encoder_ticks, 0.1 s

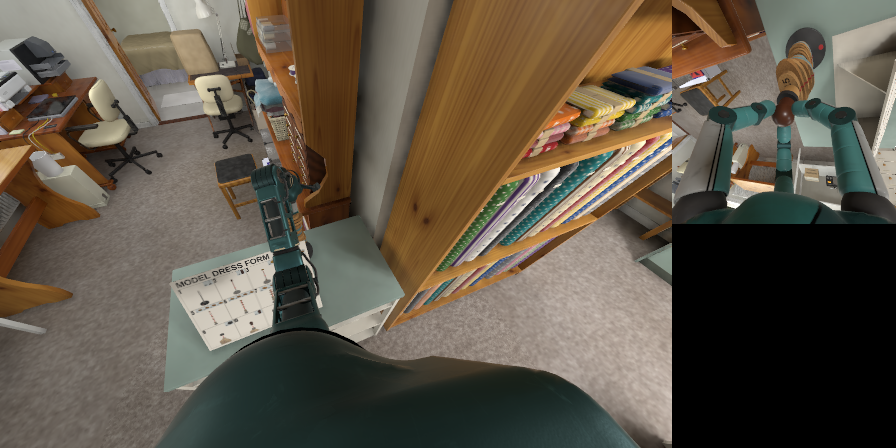R joints 6 39 88 -23 -83 -138, 653 -94 1102, 26 5 -97, -63 77 -12, 24, tips 0 -21 152, 17 10 151, -18 10 152. Torso joints 794. Base. Head -24 52. Camera 98 -31 1682, 56 -25 -79, -41 -91 0
2119,2494,3046,1787,1101,481,24,0,-21,152,17,10,151,-18,10,152,794,0,0,2048,1773,2641

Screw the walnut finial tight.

2060,2544,2943,1572,990,748,8,0,-13,149,9,5,148,-7,4,147,794,0,0,2048,1773,2641
